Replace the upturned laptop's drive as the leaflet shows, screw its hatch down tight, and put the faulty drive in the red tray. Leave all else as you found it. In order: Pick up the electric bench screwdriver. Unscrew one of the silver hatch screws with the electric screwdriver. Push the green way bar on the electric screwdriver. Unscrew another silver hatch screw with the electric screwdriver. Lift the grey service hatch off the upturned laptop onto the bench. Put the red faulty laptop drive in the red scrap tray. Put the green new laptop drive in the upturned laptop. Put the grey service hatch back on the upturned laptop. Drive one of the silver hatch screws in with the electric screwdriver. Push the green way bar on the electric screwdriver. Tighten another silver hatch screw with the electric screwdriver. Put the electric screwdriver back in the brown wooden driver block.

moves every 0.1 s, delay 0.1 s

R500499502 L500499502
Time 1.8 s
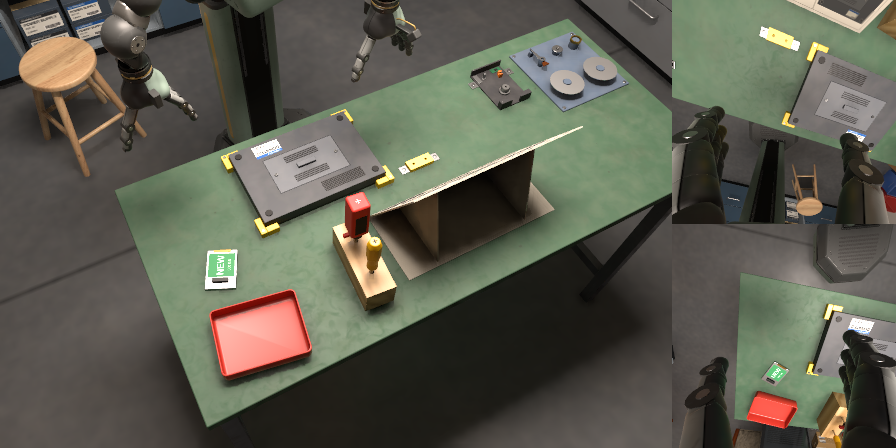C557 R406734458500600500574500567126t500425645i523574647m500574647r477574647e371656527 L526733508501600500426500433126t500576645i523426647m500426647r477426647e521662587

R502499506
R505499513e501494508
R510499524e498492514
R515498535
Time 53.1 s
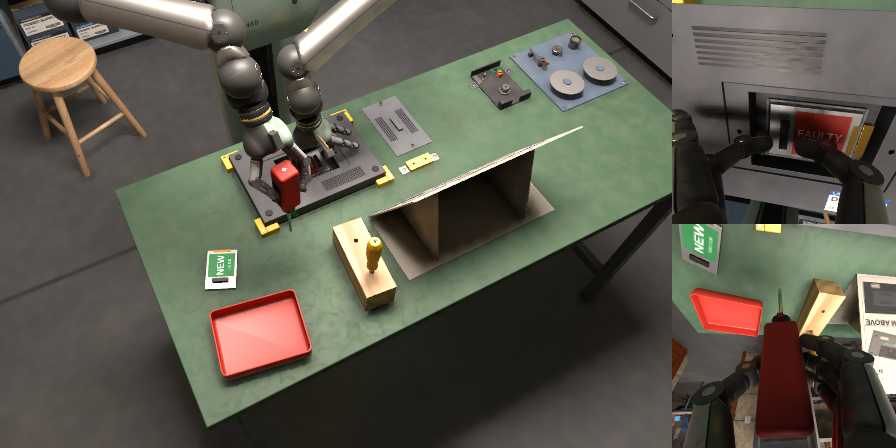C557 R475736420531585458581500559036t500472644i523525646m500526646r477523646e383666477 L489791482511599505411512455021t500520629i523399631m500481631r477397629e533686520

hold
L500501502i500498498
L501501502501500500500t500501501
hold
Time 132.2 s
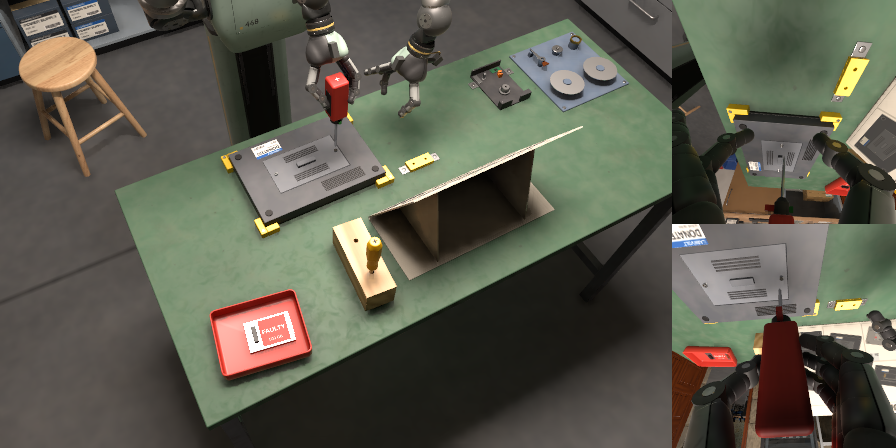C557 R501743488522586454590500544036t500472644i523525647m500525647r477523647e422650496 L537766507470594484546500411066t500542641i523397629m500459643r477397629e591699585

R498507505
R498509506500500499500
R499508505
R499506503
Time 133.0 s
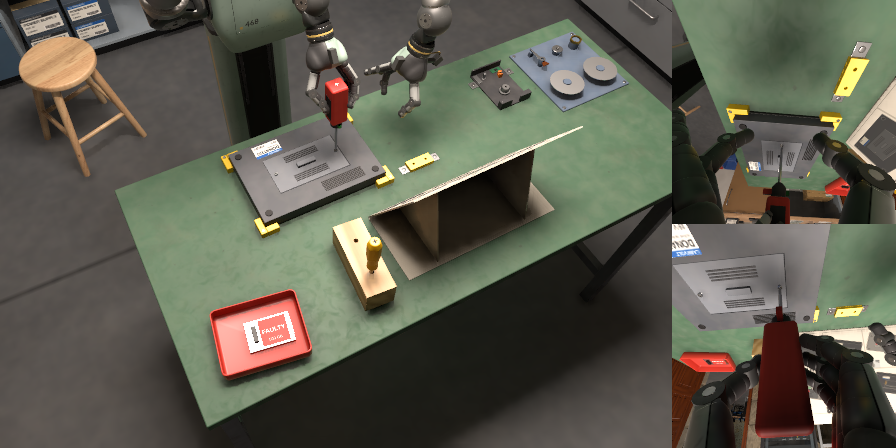C557 R501749490523586454590500544036t500472644i523525647m500525647r477523647e426652495 L537766507470594484546500411066t500542641i523397629m500459643r477397629e591699585

R499503501
R498505501
R498507500
R498508500
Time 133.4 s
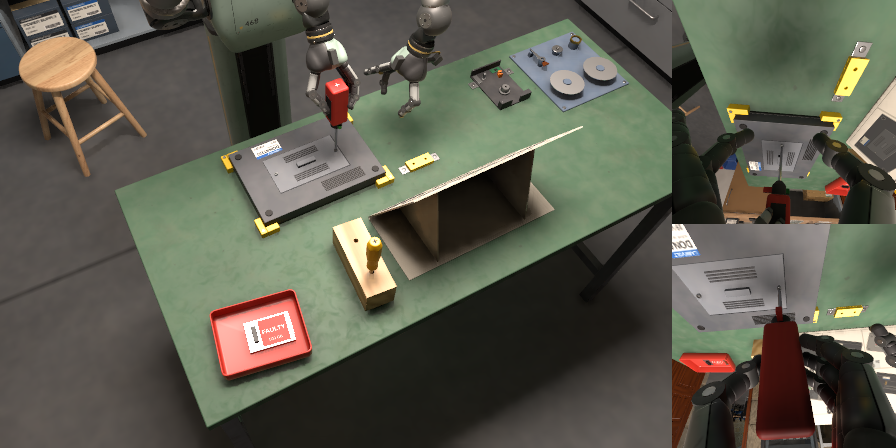C557 R501750490523586454590499544036t500472644i523525646m500526647r477523646e426652494 L537766508470594484546500411066t500542641i523397629m500459643r477397629e591698585

R498510500e505503499
R498510500501500501500e505503499
R498510500e505504498
Re505505497
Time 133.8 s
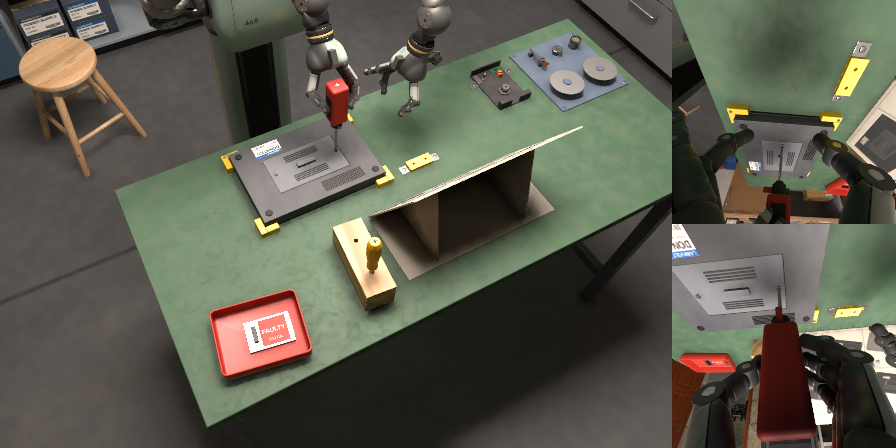C557 R502750490523585454590499544036t500472644i523525646m500526646r477523646e427652495 L537766508470594484546500411066t500542641i523397629m500459643r477397629e591698585

hold
R497510500
hold
R498510500
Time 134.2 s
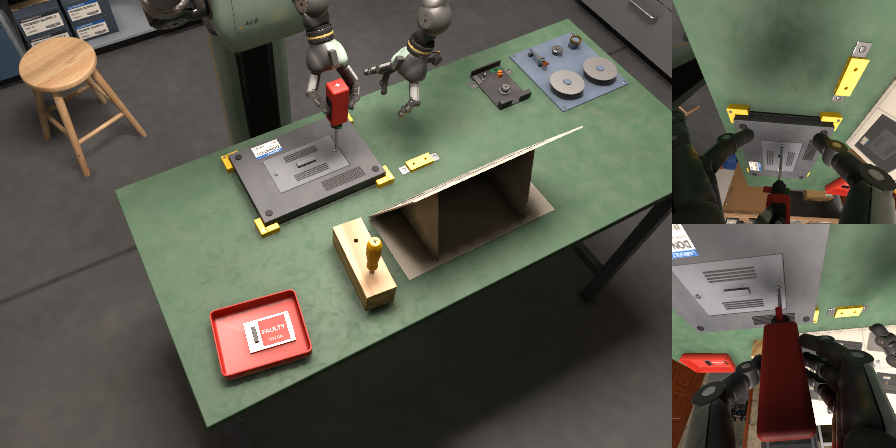C557 R502750490523585454590499544036t500472644i523525646m500526646r477523646e427652495 L537766508470594484546500411066t500542641i523397629m500459643r477397629e591699585

R498511500
hold
hold
hold
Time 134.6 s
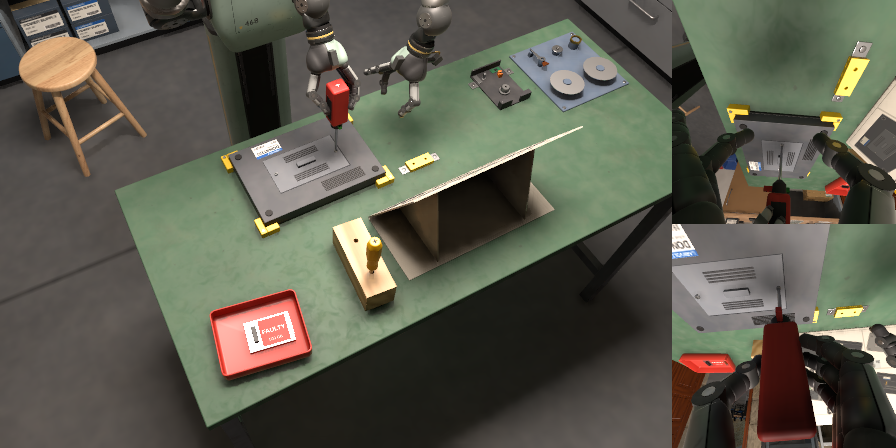C557 R502750490523585454590499544036t500472644i523525646m500526646r477523646e427652495 L537766508470594484546500411066t500542641i523397629m500459643r477397629e591699585

hold
hold
hold
hold
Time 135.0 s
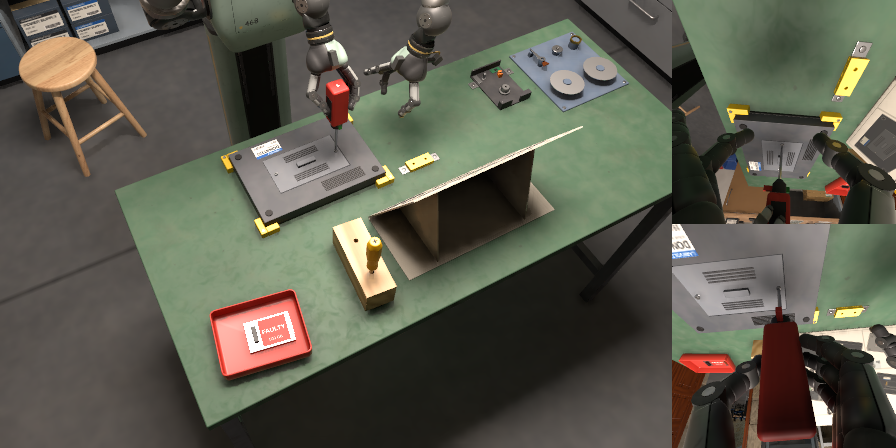C557 R502751490523586454590499544036t500472644i523525646m500526646r477523646e427652494 L537766508470594484546500411066t500542641i523397629m500459643r477397629e591699585

hold
hold
hold
hold
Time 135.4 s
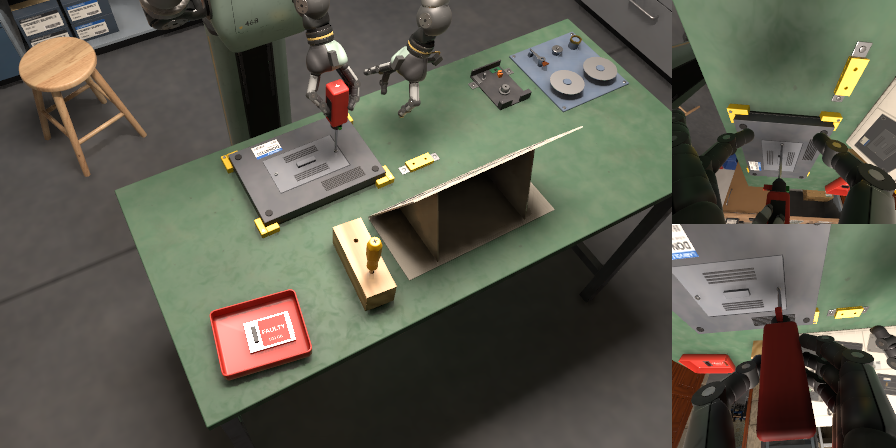C557 R502751490523586454590499544036t500472644i523525646m500526646r477524646e427653494 L537766508470594484546500411066t500542641i523397629m500459643r477397629e591699585

hold
Ri500492498m500485496
Ri500491498m500485497r500491497
hold
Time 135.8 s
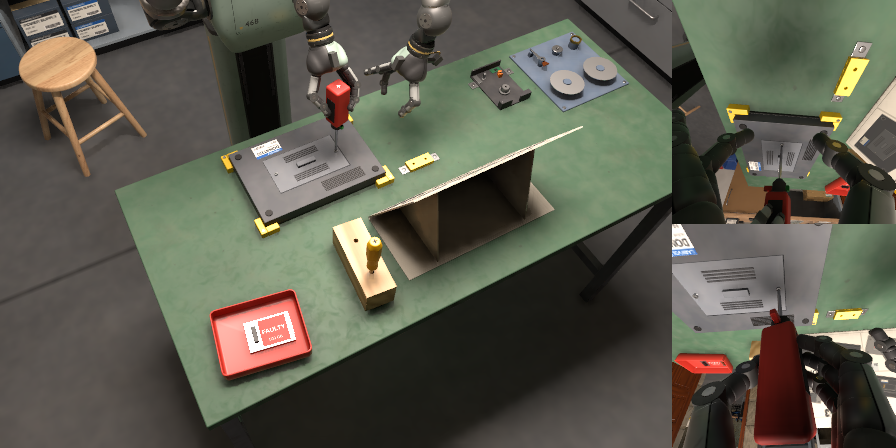C557 R502751490524586455589500546038t500472644i523522645m500527646r477521646e427653494 L537766508470594484546500411066t500542641i523397629m500459643r477397629e591699585

hold
R497504500
R497501500
R497500500500498500500
R497500500500493500500
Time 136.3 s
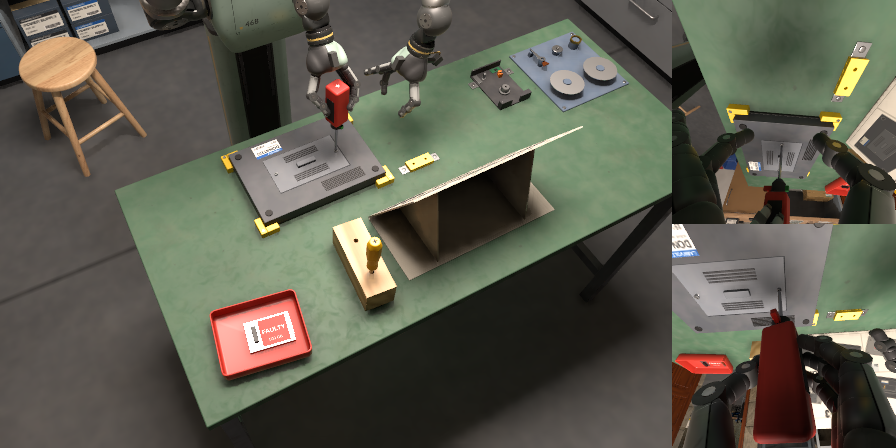C557 R502751490524586455588500547038t500472644i523522645m500527646r477521646e426653494 L537766507469594484546500411066t500542641i523397629m500459643r477397629e591699585

R497500500500490500500
R497499500500490500500
R498498500500493499500
R499496500i500488497
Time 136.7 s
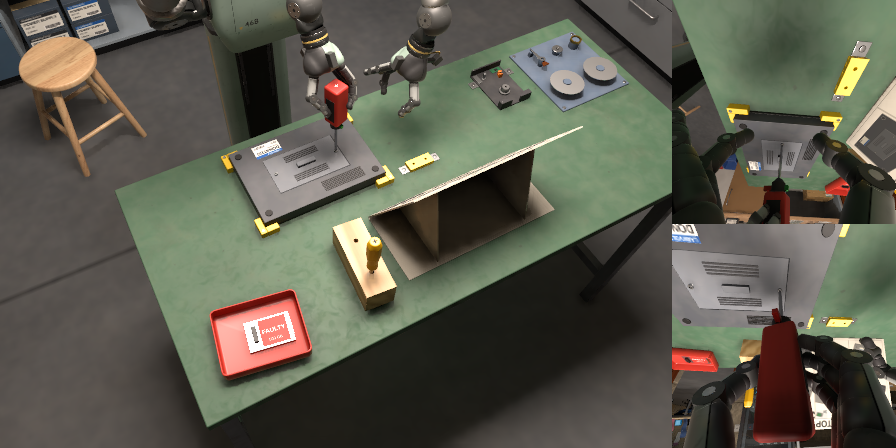C557 R501751490530586460581499559037t500472644i523523646m500527646r477521646e421654490 L537766507470594484546500411066t500542641i523397629m500459643r477397629e591699585

R499490501499499500500e496495504
R498482501499500500500e493492508
R493474499499504500500e488490509
R486471494500510500500e486490510
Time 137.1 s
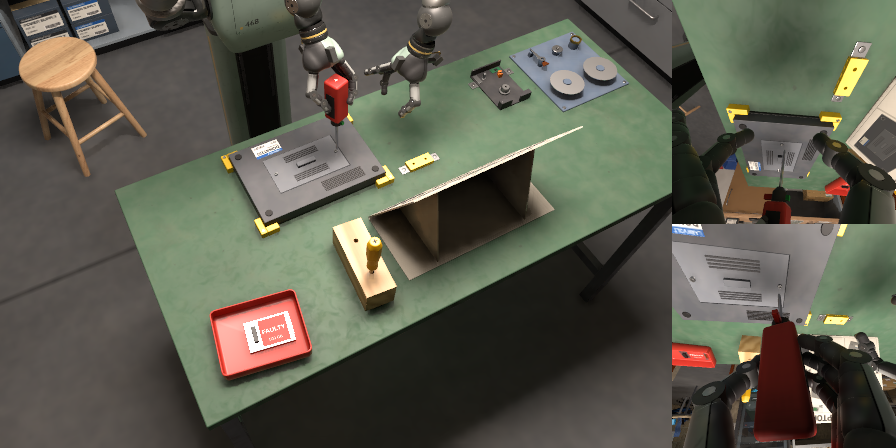C557 R501746490530586459580500560037t500472644i523523646m500527646r477521646e418652491 L537766507469594484546500411066t500542641i523397629m500459643r477397629e591698585

R473476487500522499500e488490511
R461485481500531499500e491490512
R455490477499536500500e492486519
R454491476499537500500e494487520
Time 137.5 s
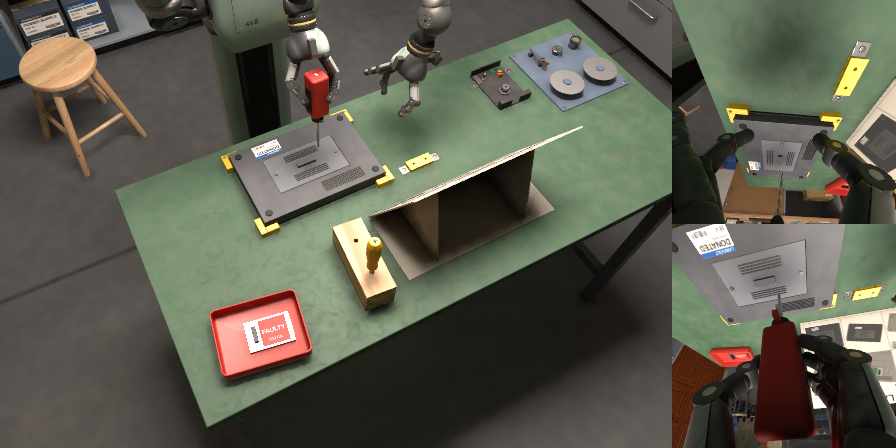C557 R488738483515586451596499528037t500472644i523523646m500527647r477521646e412647496 L537766507470594484546500411066t500542641i523397629m500459643r477397629e591698585

R454490477500537500500e494488521
R456493478500535500500e495492513
R466505482500527500500e502498504
R477517488500518500500e508500503
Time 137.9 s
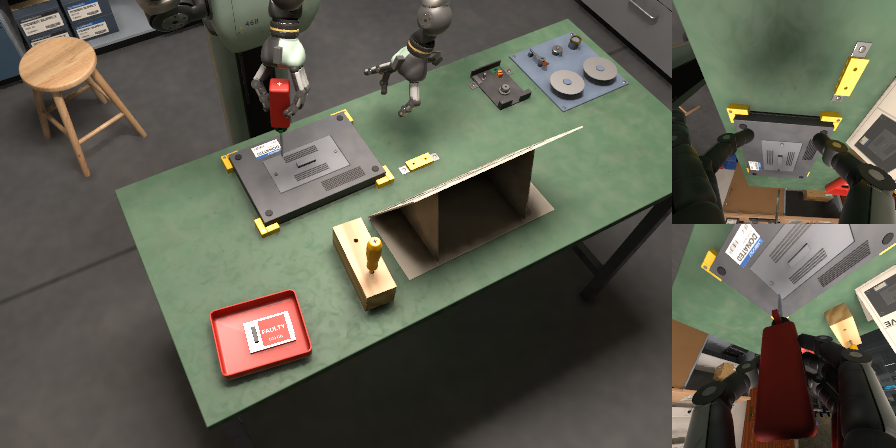C557 R469735473488586451597500476037t500472644i523523646m500527647r477521646e409642504 L537765508470594484546500411066t500542641i523397629m500459643r477397629e591698585

R488519494500509500500e511501501
R496514500e509503497
R499509502i500487496r500493498
R499504501
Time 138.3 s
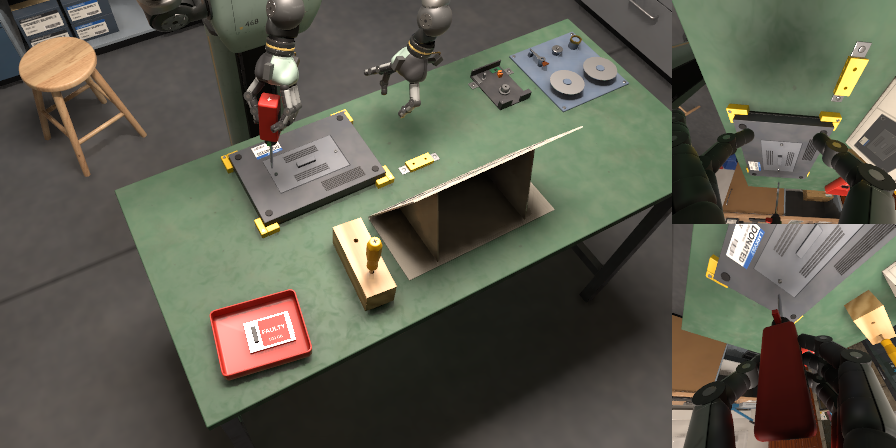C557 R465743471482586452593500464037t500472644i523523646m500527647r477521646e412643504 L537766507469594484546500411066t500542641i523397629m500459643r477397629e591698585

R498501501
R498501501
R499500501
hold
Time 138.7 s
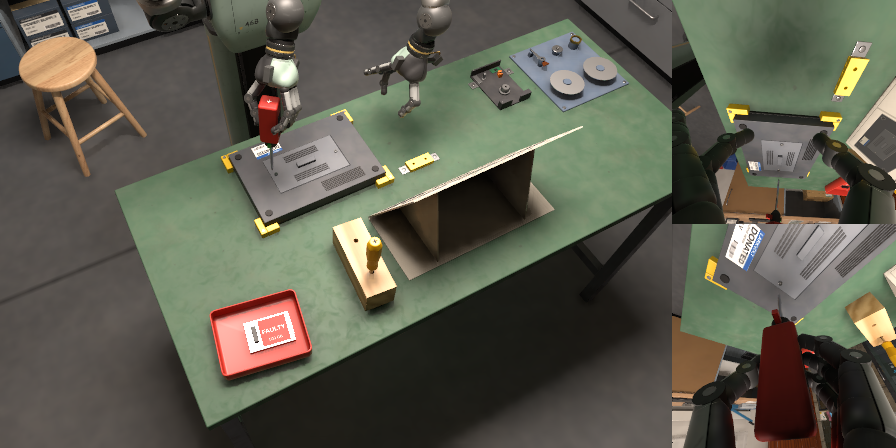C557 R465744471482586452593500465037t500472644i523523646m500527647r477521646e412643503 L537766507470594484546500411066t500542641i523397629m500459643r477397629e591699585

hold
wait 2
R498501500501500499500
R498504500503500498500
R498505499504500497500
